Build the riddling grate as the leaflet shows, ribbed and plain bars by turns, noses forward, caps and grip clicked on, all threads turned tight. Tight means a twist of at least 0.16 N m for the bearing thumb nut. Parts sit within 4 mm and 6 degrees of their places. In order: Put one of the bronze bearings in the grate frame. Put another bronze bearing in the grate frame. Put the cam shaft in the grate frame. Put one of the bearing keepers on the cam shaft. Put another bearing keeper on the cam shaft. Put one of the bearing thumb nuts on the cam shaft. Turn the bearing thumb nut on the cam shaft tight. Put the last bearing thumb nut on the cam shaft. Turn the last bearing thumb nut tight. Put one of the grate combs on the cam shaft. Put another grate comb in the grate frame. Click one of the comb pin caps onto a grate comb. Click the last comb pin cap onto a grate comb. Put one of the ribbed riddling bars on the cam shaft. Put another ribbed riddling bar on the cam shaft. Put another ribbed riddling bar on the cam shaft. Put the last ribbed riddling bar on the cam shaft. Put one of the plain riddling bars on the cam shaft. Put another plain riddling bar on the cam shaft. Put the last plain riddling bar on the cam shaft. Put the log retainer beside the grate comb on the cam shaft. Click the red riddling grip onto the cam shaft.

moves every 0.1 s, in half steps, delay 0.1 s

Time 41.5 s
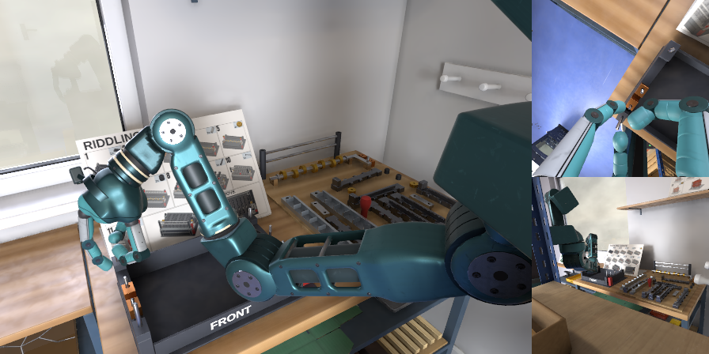C528 R434596364475596486583529548010t500500653i517510612m483510613e496602366

Re492504503
Re492504503
Re494504504
Re494504504
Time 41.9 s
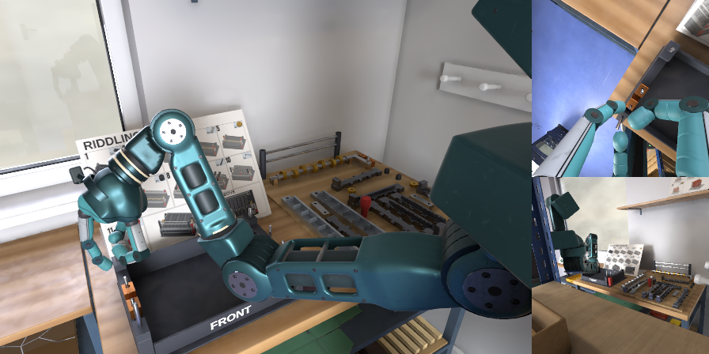C528 R434597364475596486583529548010t500500653i517510612m483510613e494603367

hold
Re497502503
hold
Re497502501
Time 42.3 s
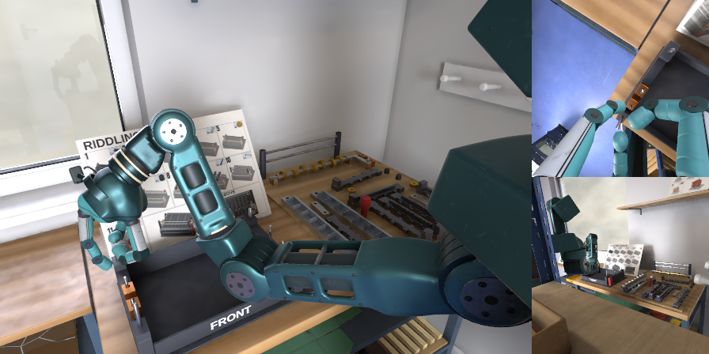C528 R434596364475596486583529548010t500500653i517510612m483510613e493603367

hold
hold
hold
hold
R496488514505498504500
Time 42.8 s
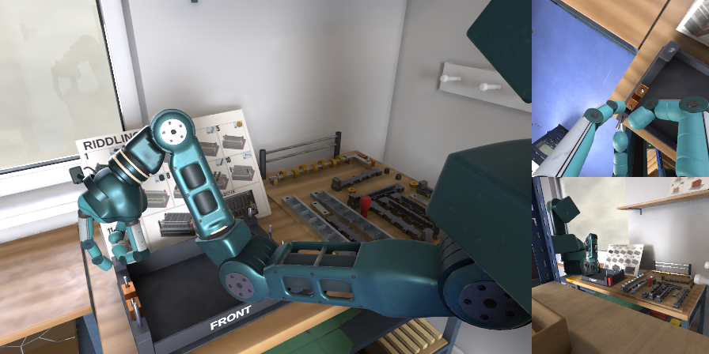C528 R434596364475596486583529548010t500500653i517510612m483510613e493604367

R494474530511498509500
R492464549520498513500
R490466563528498516500
R486466579537496520500
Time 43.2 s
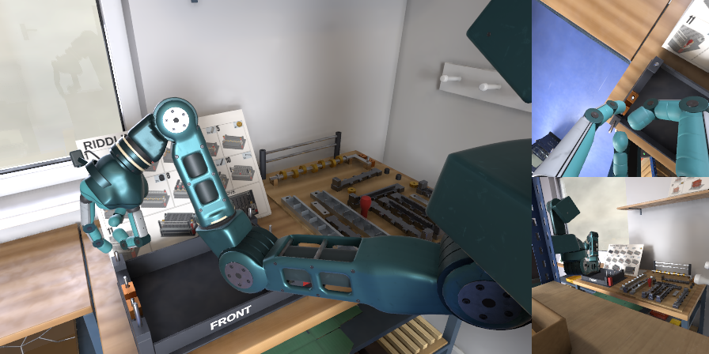C528 R432591372468595495580529552010t500500653i517510612m483510613e492601369

R483468591546494520500
R482464599552490520500
R482462597558486518500
R484460593561486515500
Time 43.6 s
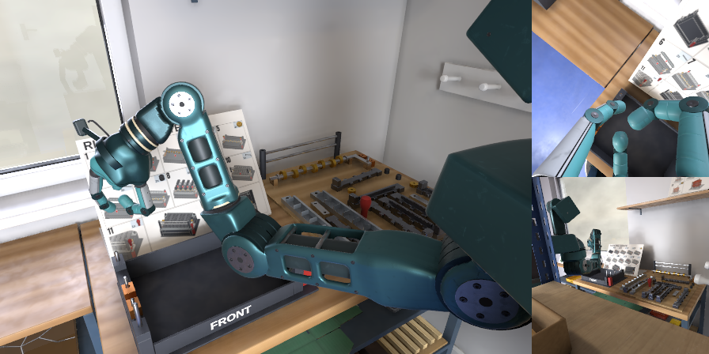C528 R428584391455586523573520565010t500500653i517510612m483510613e494596374

R483456586562486513500
R484454582561484509500
R487454581562484507500
R489452576564484503500
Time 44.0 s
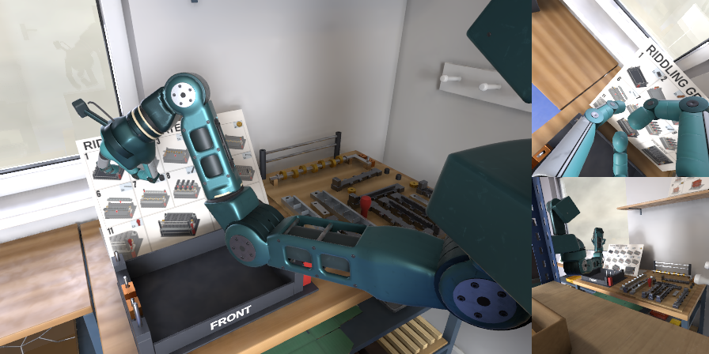C528 R425574410445566551564494577010t500500653i517510612m483510613e495594377

R491450572563484501500
R492448569562484498500
R495452563563484494500
R496454559563482490500
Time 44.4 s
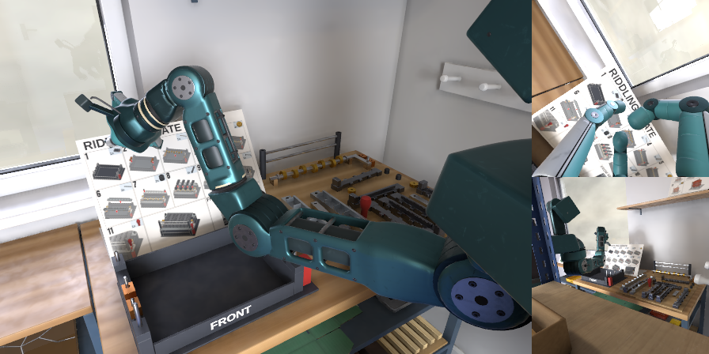C528 R423563426438539568555460573010t500500653i517510612m483510613e496591381

R498456556562482487500
R499458552558482486500
R499464548558482481500
R498470545557482479500
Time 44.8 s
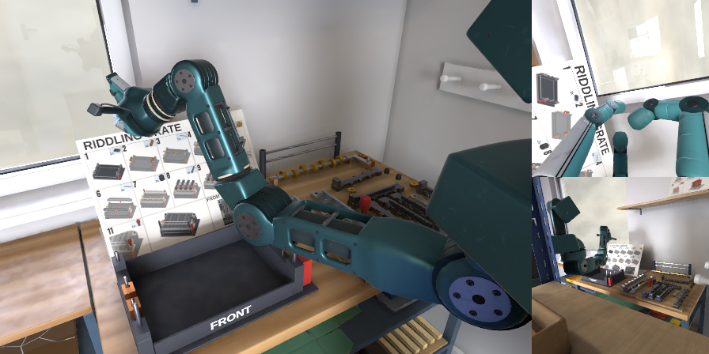C528 R422553437431514571541427555010t500500653i517510612m483510613e498588384

R500476541556480476500
R501482538556480472500
R502486536555480469500
R505494535551478467500
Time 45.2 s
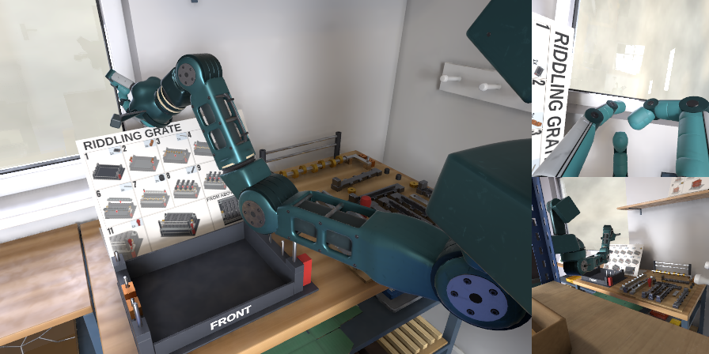C528 R422548446422501563519405524010t500500653i517510612m483510613e500584388

R507502535548478464500
R510510533545478461500
R513516532543476460500
R515520530541476459500
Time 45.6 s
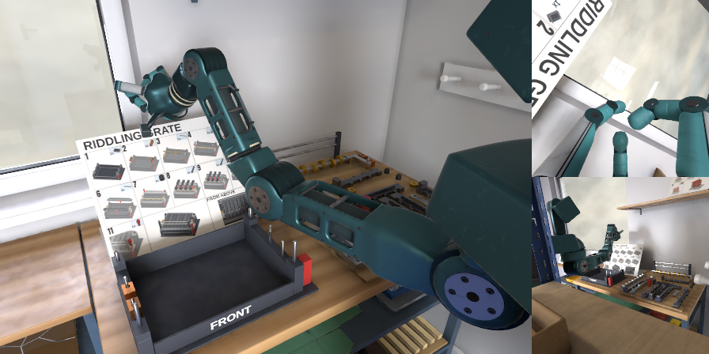C528 R423549452413503550491401492010t500500653i517510612m483510613e503580392

R521526533539476456500
R528534532536474452500
R536538533534474451500
R540542533530474450500
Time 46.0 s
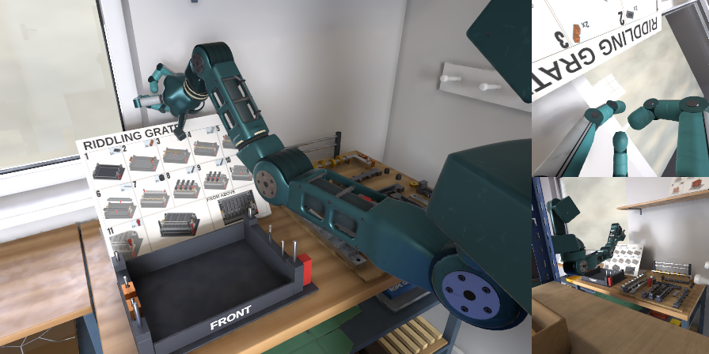C528 R428556459409520536466414462010t500500653i517510612m483510613e507574396

R549544534528474449500
R559544534525472447500
R570546534523472447500
R579544534520472448500
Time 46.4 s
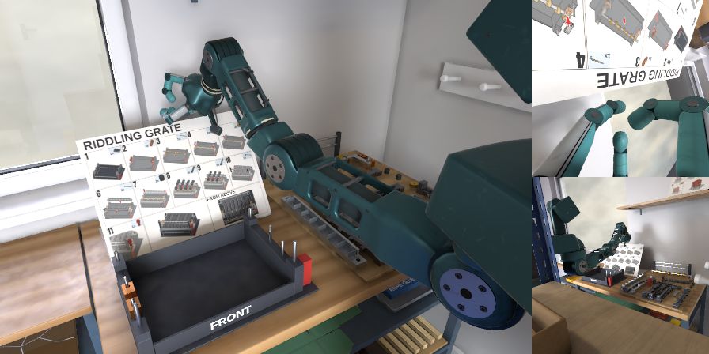C528 R439566466415547525449440439010t500500653i517510612m483510613e512569399

R585544534518474447500
R593540538516476448500
R599548538511476448500
R604552542508480451500t500492505
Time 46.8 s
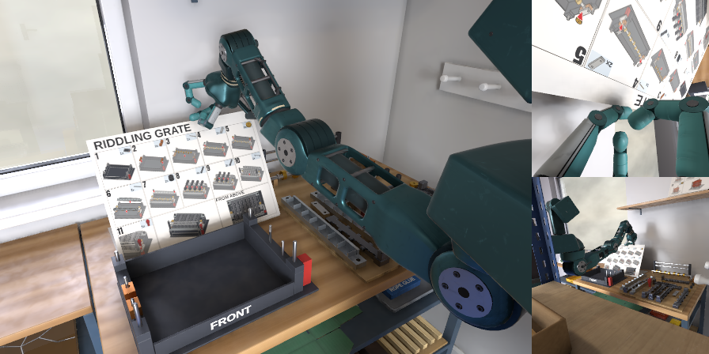C528 R457572472432571519446469422019t500513644i517510612m483510613e517563403

R607556546506482455500t500486510
R598530546511484464500t500490506
R599514538511488465500t500496502
R601510534510490467500
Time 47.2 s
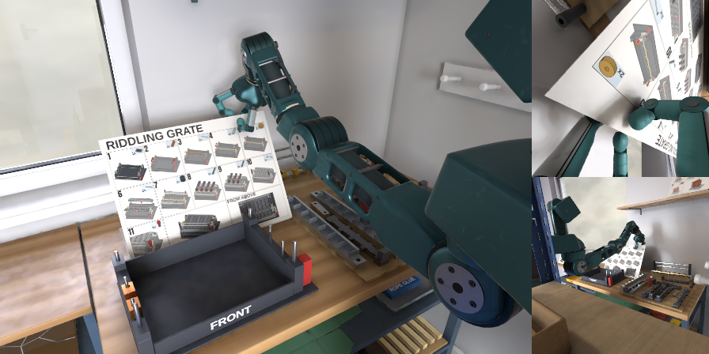C528 R479581481454587517450490414010t500500653i518510612m483510613e524563407

R602512537508492471500t500501499
R603516538507494473500
R604514536507498475500
R604512532503500477500
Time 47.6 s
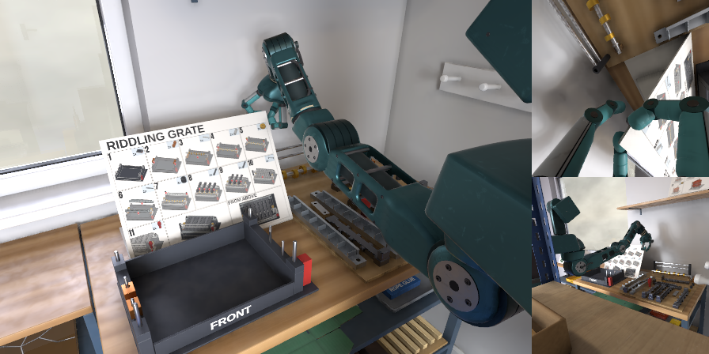C528 R501583489472594520454505411011t500500652i518510612m482510613e530566411

R604512527502502479500
R605518525500504480500
R603526523496504483500
R603532518494506484500
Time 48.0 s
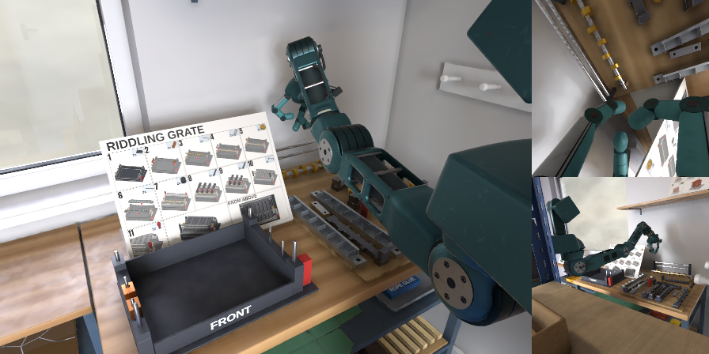C528 R523587494487597520454512412010t500500652i518510612m483510613e539570415

R601538513490508487500
R595548506487512490500
R589560501484512491500
R576572496482510492500
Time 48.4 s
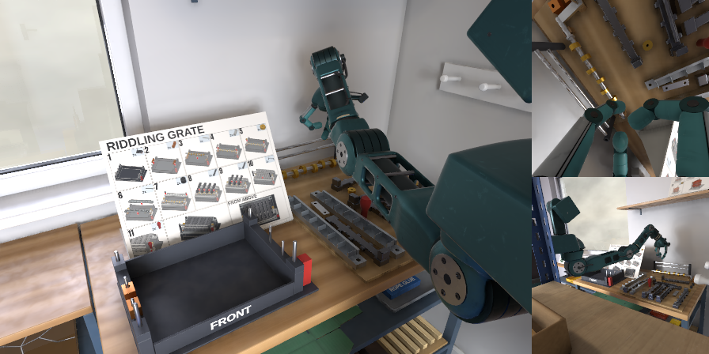C528 R544596496496599513449509415010t500500652i518510612m483510613e548573417

R561578494483510495500
R541574491486508496500
R524566491490504498500
R509550493
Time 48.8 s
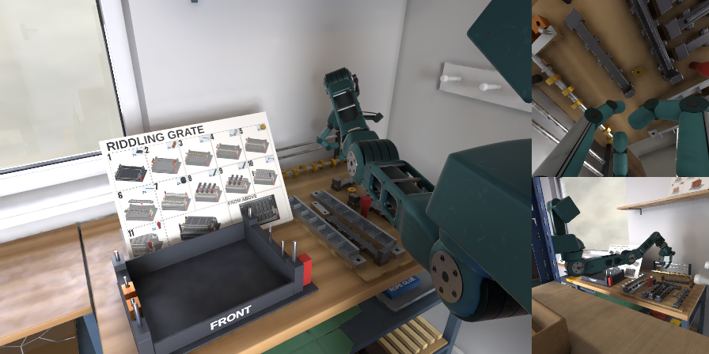C528 R555611494500600502444502417010t500500652i518510612m483510613e554579419

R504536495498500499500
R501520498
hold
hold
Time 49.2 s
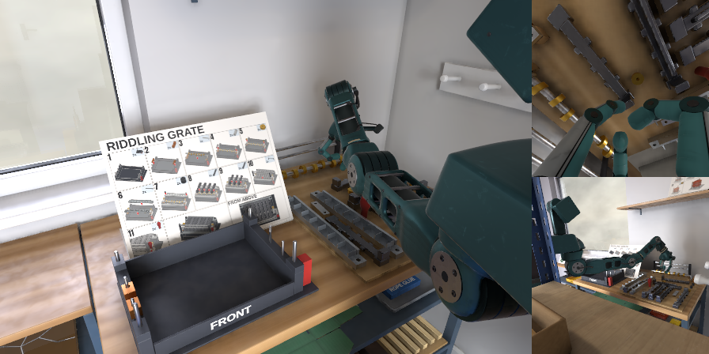C528 R556618493500600500444500417010t500500652i518510612m483510613e555585418

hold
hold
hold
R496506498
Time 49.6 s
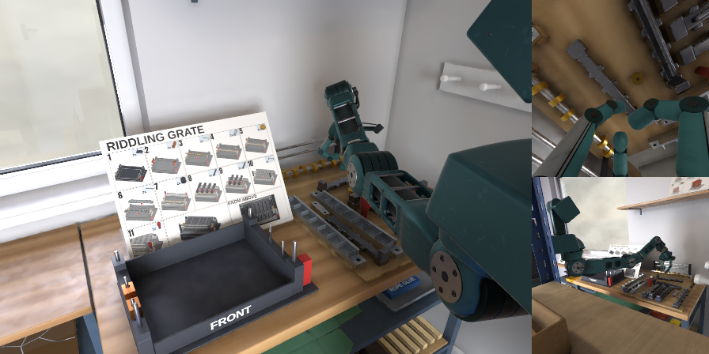C528 R556618493500600500444500417010t500500652i518510612m483510613e555585418

R491516496
R483524493497498501500
R482530492
R487530494
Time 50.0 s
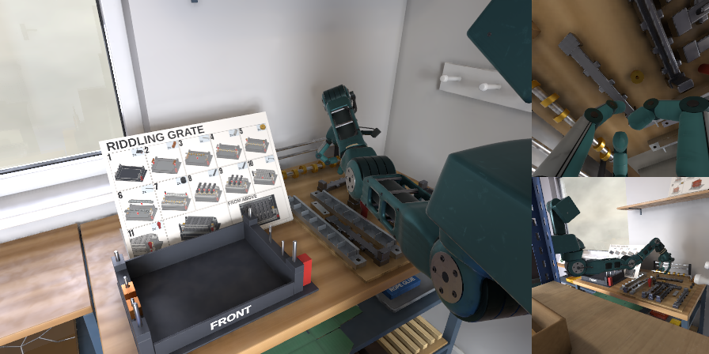C528 R554621493500600499445499417010t500500652i518510612m483510613e554588418

R497532497
R501524498
R500518500
R494508498
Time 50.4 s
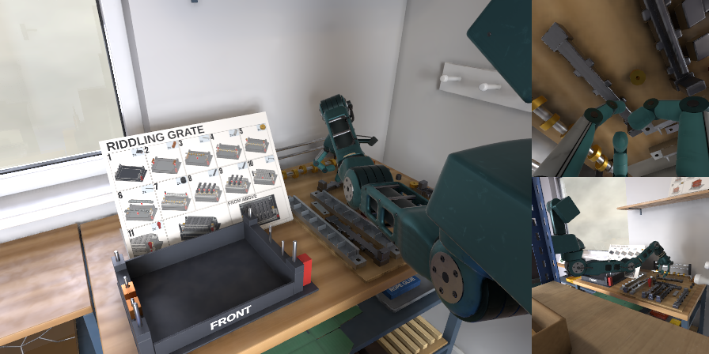C528 R553627492500600499445499417010t500500652i518510612m483510613e553593417

R490504493
R483500488
R480500485
R477500483
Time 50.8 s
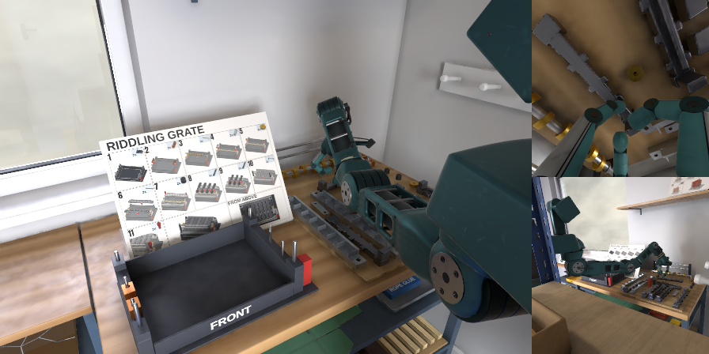C528 R550628490500600499445499417010t500500652i518510612m483510613e552595416

R478500486
R481500488
R487500490
R492500494
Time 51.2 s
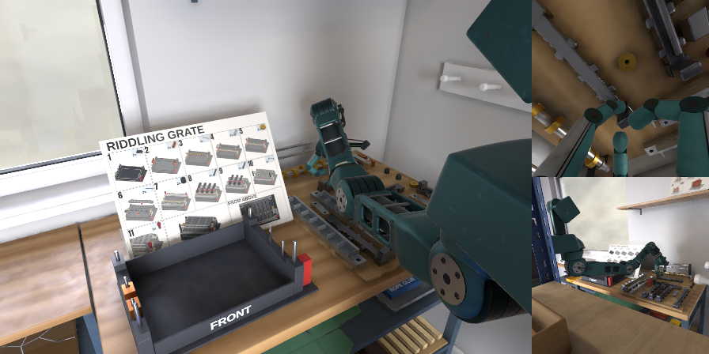C528 R546628487500600499445500417010t500500652i518510612m483510613e549598415

hold
hold
hold
R506488502
R510474507
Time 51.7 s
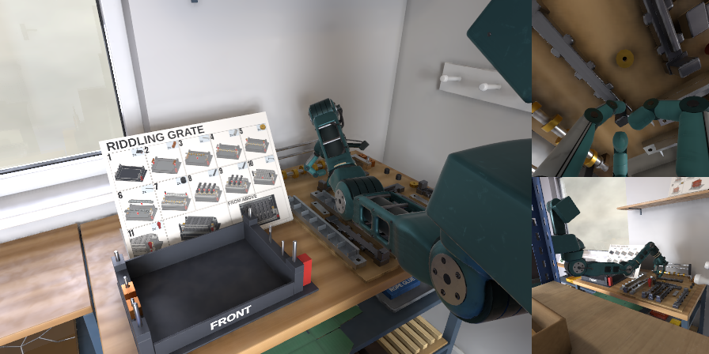C528 R546628487500600499445499417010t500500652i518510612m483510613e549599415

R518458510
R526452515502500501500
R539458525511506505500
R553472534523512508500
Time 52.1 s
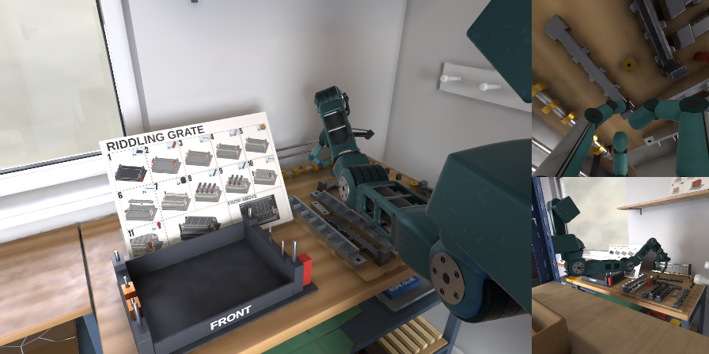C528 R550619490499600500445500417010t500500652i518510612m483510613e551592417

R563484540528516510500
R567488546530518511500
R570492550530518511500
R569496551530518511500
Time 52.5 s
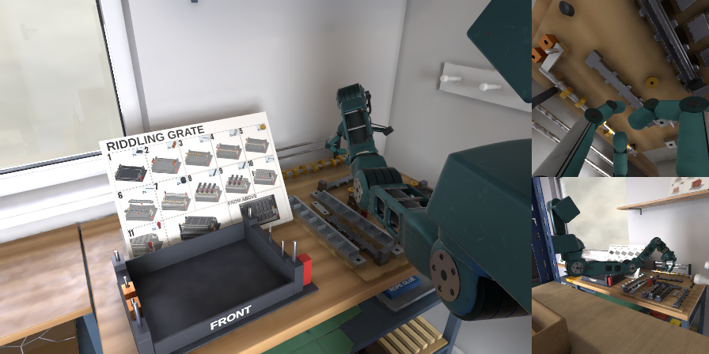C528 R563615499494598521435512425010t500500652i518510612m483510613e559594417

R567500553530518511500
R566502554531518509500
R563502555531518509500
R561502556530518511500
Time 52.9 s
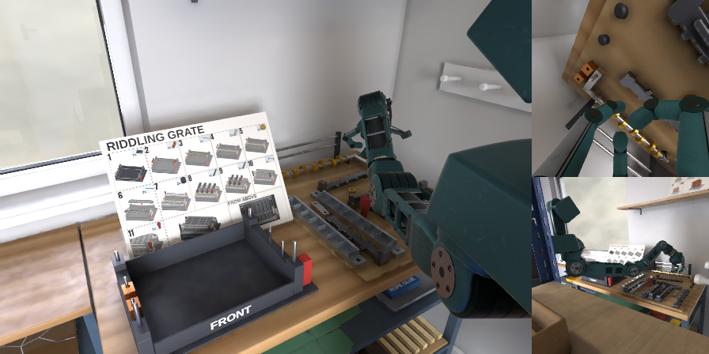C528 R577615511491590542425521438010t500500652i518510612m483510613e567597417

R552504557530518511500
R541506557530518511500
R527516553527516507500
R517522546524514506500
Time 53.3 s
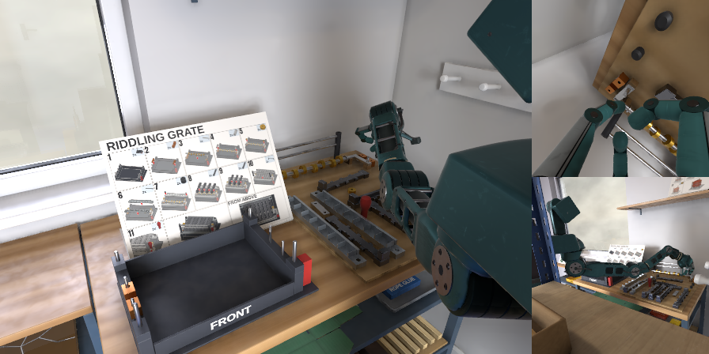C528 R587616523490579561416526453010t500500652i518510612m483510613e573596417

R507522534515510504500
R502516520510506502500
R501508509506502501500
hold
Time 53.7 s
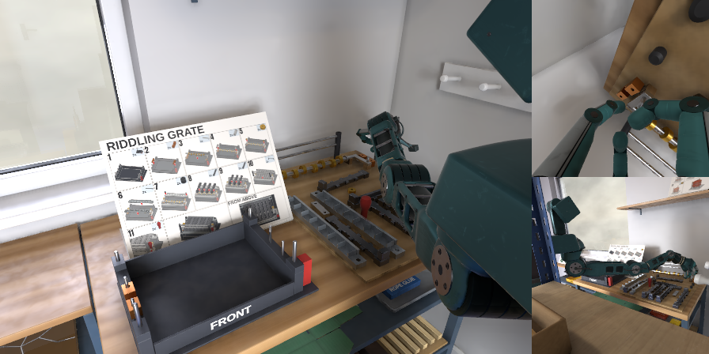C528 R589620530492572569412528461010t500500652i518510612m483510613e573593418

hold
hold
R499508502
R499516502
R499524502499502502500
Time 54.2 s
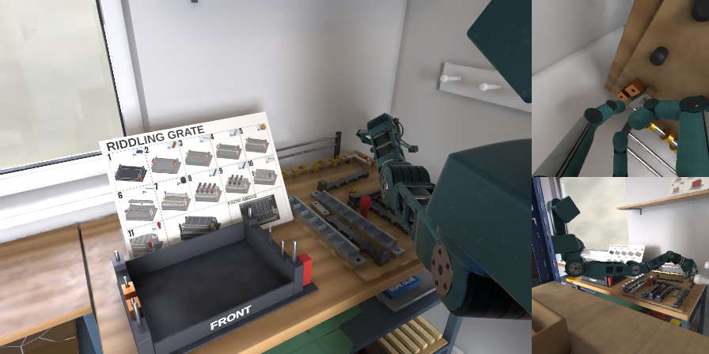C528 R589621530492572569412528461010t500500652i518510612m483510613e573593418

R499528502
R499526502
R500524500
R501520498
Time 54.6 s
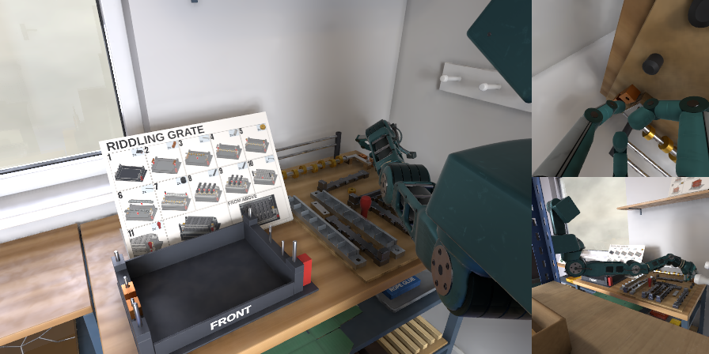C528 R589626530492572569412528462010t500500652i518510612m483510613e573593418

R501512498
R501512498
R500512500
hold
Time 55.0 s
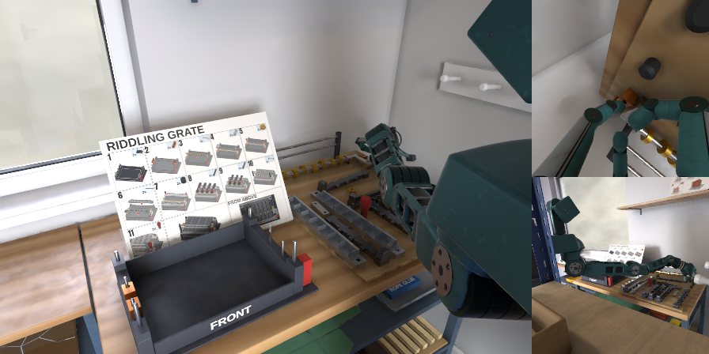C528 R589627530492571570412528462010t500500652i518510612m483510613e573594418

hold
R503512497496500498500
R507514494494502498500t500500501
R510514491492504499500
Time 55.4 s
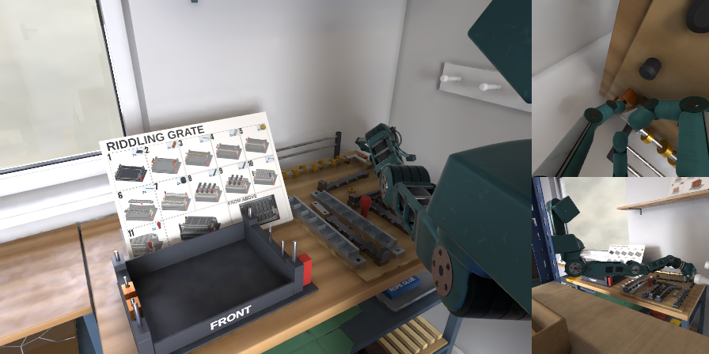C528 R589627530492571570412528462010t500500652i518510612m483510613e573593418

R514514488492504499500
R515510489493504497500
R518510488491504496500t500497501
R519508486490504498500
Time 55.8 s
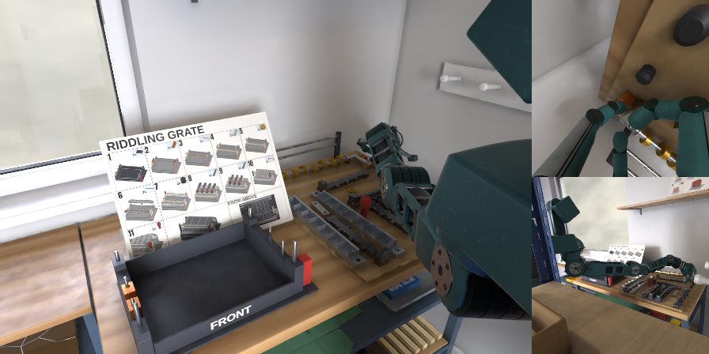C528 R591628529495574567412528463012t500502652i518510612m483510613e573594418

R519508486490504498500t500497502
R516508487492504499500t500497502
R516508487493504497500
R515510489493504497500
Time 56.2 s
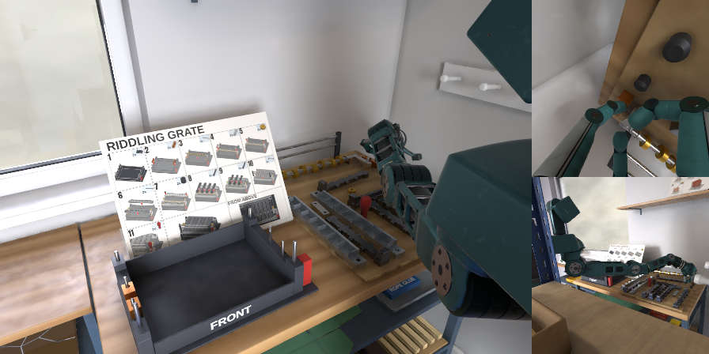C528 R593628526497577564411527463011t500500653i518510612m483510613e574593418

R512510492
R509510493496502500500t500498501
hold
hold
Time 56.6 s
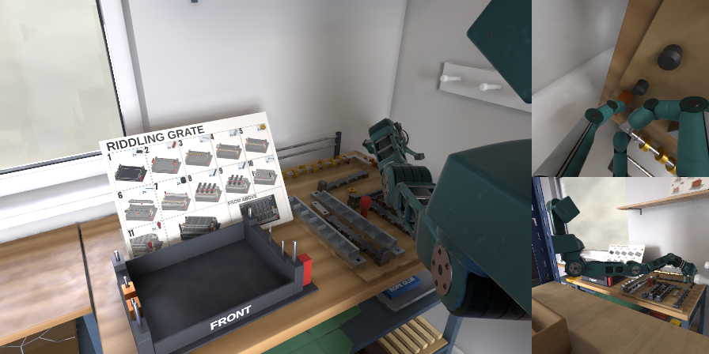C528 R595628525499578562411527464010t500500653i518510612m483510613e574593418

hold
hold
R506510496497506501500t500498500
R507510494497510503500
R507510490497512507500
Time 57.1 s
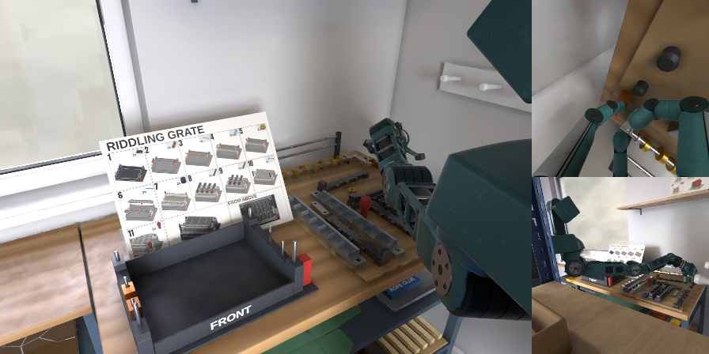C528 R596628525500579562410527465010t500500653i518510612m483510613e574593418

R504508486498514510500t500499501
R499508487498516510500
R493508486497518507500
R490510487497516507500t500501500
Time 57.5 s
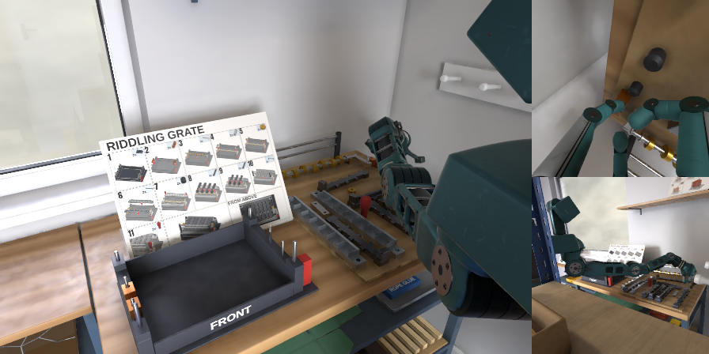C528 R596628523501579562406521474012t500498653i518510612m483510613e574594417

R487510490496516509500t500502499
R487510490496516509500t500503499
R485510489496516509500
R486510487496516509500t500504498
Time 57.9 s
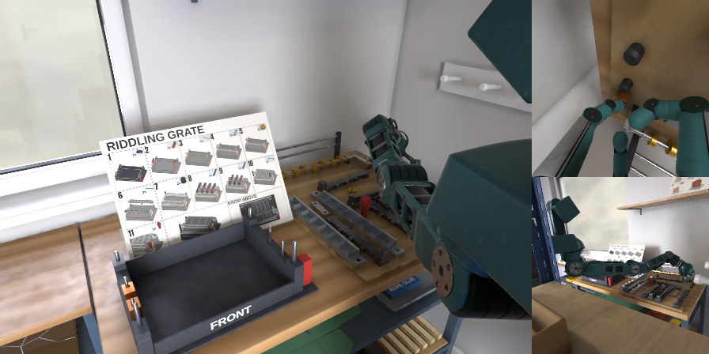C528 R594628521504579561402516485012t500498654i518510612m483510613e571592418

R486510487496516509500
R490510487496512509500
R492510488497510507500t500503499
hold
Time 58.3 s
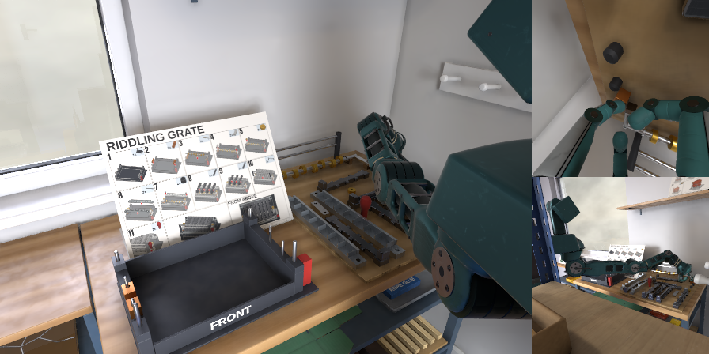C528 R592628519505580560401510495011t500500653i518510612m483510613e569592418

hold
hold
R500510496495500502500
R499510491494500504500t500501499
